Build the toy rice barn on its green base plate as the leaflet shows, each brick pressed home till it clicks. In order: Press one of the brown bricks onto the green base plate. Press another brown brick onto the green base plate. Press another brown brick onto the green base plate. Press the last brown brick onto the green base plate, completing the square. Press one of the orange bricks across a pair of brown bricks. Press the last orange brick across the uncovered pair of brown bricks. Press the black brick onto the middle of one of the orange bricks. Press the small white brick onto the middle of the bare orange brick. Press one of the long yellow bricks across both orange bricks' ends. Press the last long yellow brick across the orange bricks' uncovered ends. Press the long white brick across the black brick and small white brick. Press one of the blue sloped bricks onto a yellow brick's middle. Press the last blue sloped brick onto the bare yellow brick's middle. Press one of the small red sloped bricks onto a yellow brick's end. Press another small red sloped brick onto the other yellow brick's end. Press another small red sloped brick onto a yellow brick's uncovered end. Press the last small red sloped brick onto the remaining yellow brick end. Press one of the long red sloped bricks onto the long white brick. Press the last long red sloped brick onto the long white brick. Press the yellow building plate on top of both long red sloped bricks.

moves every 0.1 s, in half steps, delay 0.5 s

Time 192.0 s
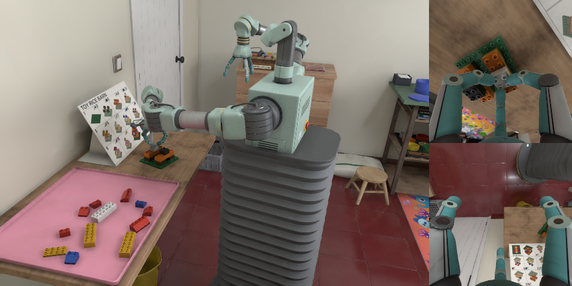C526 R537618686500600500431500428142t500418647i571541647m429541647e603580693 L438685616499600500414499552022t500520632i517491632m484491632e456624548

L502516496
L502506496t500493497i490505496m509505496
L502500496t500498499i496502499m503502499
L502494496t500501500i501500500m499500500
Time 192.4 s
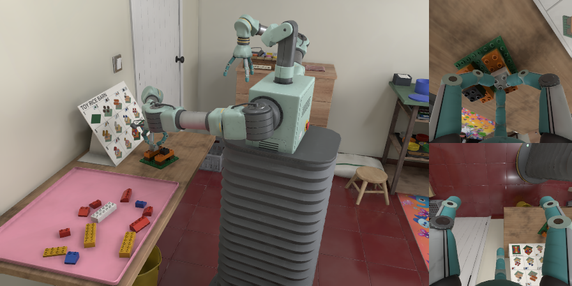C526 R537618686500600500431500428142t500418647i571541647m429541647e603580693 L438685616499600500414499552023t500520631i517490630m483491630e457624548

L502492496t500502500i501499500m499499500
L502490496t500500499i500500499m500500499
L502486496t500502500i501499500m498499500
L502480493t500503501i503498501m496498501
L501476484500498500500m496497502
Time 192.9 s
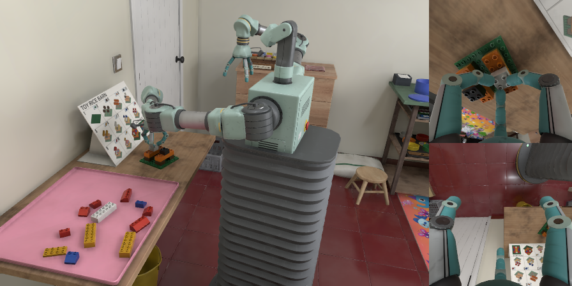C526 R537618687500600500431500428142t500418647i571541647m429541647e603580693 L438685616500600500414500552023t500520632i517490631m484491631e457624548

L497476467500496500500t500503501i503498502
L490482435500490500500m498498501
L484488401500484500500
L478494370500478500500
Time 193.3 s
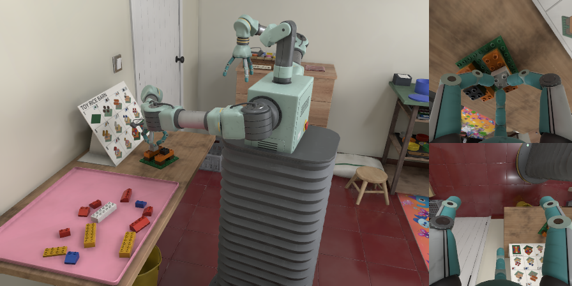C526 R537618687500600500431500428142t500418647i571541647m429541647e603580693 L438684616500600500415500552025t500522631i518490630m483490630e456623548

L477496351500476500500
L476498344500474500500i501500500e483516357
L477498341500474500500
L477498341499474498500
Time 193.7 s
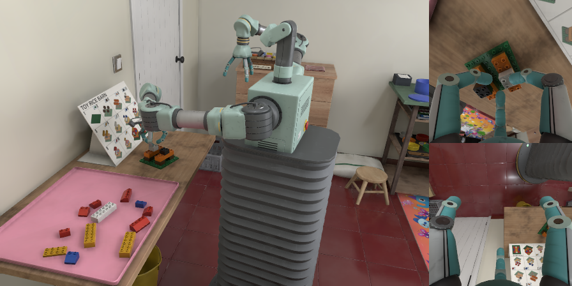C526 R537618687500600500431500428142t500418647i571541647m429541647e603580693 L437680610500600499413500549033t500525632i521488632m479488632e454621543

L477498341499474498500
L477498341499474498500
L477498341500474500500
L475498340500476500500
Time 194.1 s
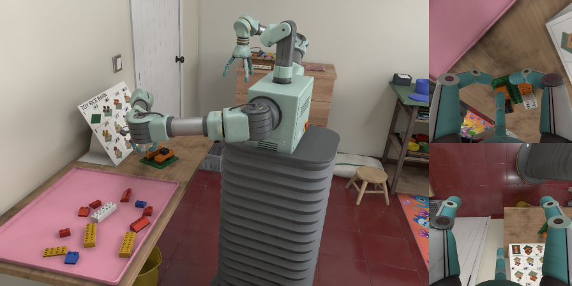C526 R537618686500600500431500428142t500418647i571541647m429541647e603580693 L432680586499600500407499536034t500525632i521488632m478487632e448622520

L475498340500476500500
L474498341500476500500
L475498343500474500500
L475498343500474500500
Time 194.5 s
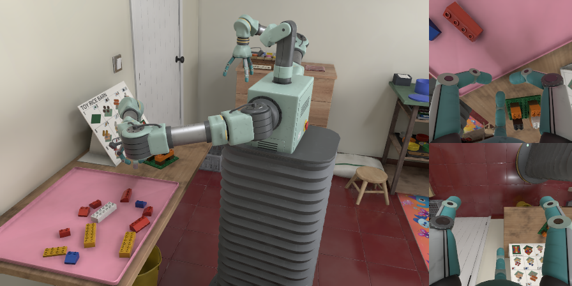C526 R537618687500600500431500428142t500418647i571541647m429541647e603581693 L427680559500600500402500521034t500525632i522488632m478487632e449623495

L475498343500474500500
L475498343500474500500
L475498343500474500500
L477504349500476500500
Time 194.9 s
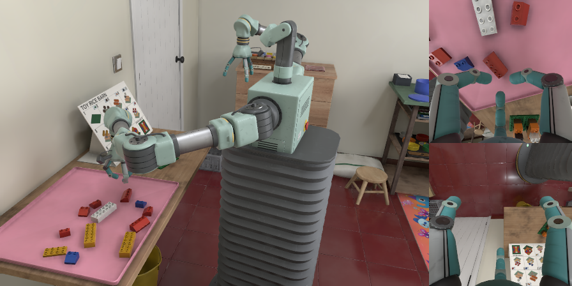C526 R537618686500600500431500428142t500418647i571541647m429541647e603581693 L422680532500600500400500507034t500525632i522488632m478487632e456622473

L479510357500476500500
L483520379500480500500
L487526404498484501500
L492528438498490501500
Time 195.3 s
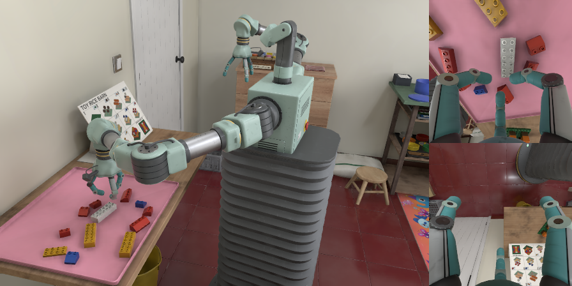C526 R537618686500600500431500428142t500418647i571541647m429541647e603581693 L417680506500600500400500491034t500525632i522488632m478487632e465620456

L498524464
L499516486
hold
L503502500
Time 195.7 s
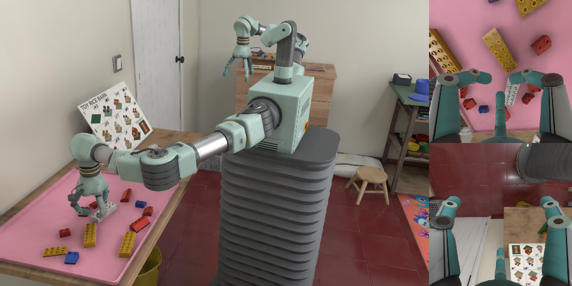C526 R537618686500600500431500428142t500418647i571541647m429541647e603580693 L413683482500600501402500478034t500525632i522488632m478487632e473619447

hold
L503498500
hold
hold
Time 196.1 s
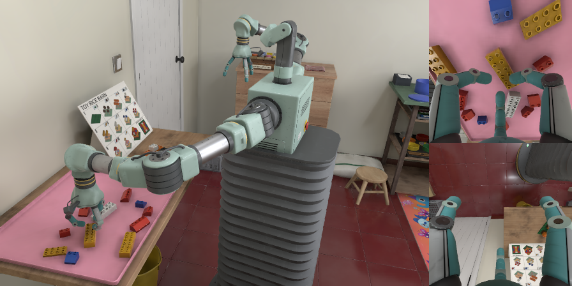C526 R536618686500600500431500428142t500418647i571541647m429541647e603580693 L411687476500600500403500475034t500525632i522488632m478487632e475620445

hold
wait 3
L501504502
L501516502
L501528502
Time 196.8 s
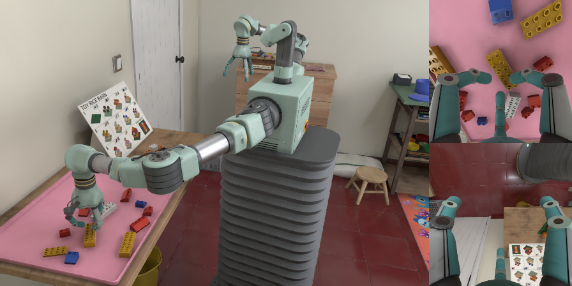C526 R537618686500600500431500428142t500418647i571541647m429541647e603580693 L411687476500600500403500475034t500525632i522488632m478487632e475620445

L501534502
L501530502
L501522502500500500500
L503512500t500495500i496502500m504502500
hold
Lt500495500i496502500m504502500
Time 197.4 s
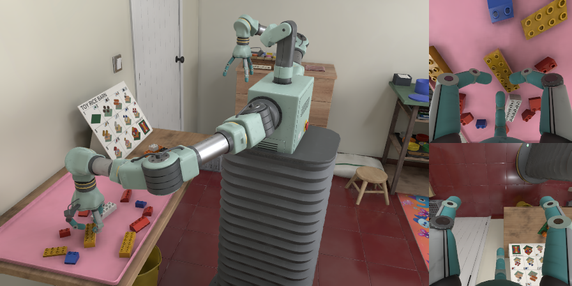C526 R537618686500600500431500428142t500418647i571541647m429541647e603580693 L411691476500600500403500475034t500525632i522488632m478487632e474621446

Lt500501499i496502500m504503500
Lt500501499i496502500m503503500
Li496502500m503503500
L502498499i500500501m503503500
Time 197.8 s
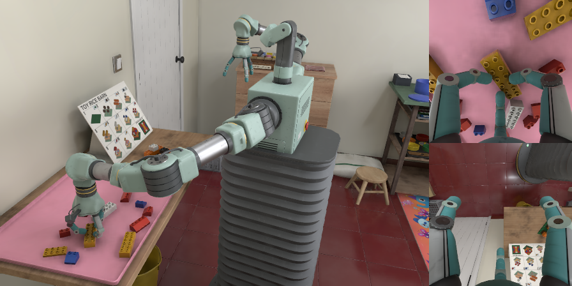C526 R537618686500600500431500428142t500418647i571541647m429541647e603580693 L411695477500600500403500475031t500524633i520488632m480488632e474623447

Li501500500m504503500
Lt500498500i499501499m501501499
Lt500496498i495503497m503502497
Lm503502497
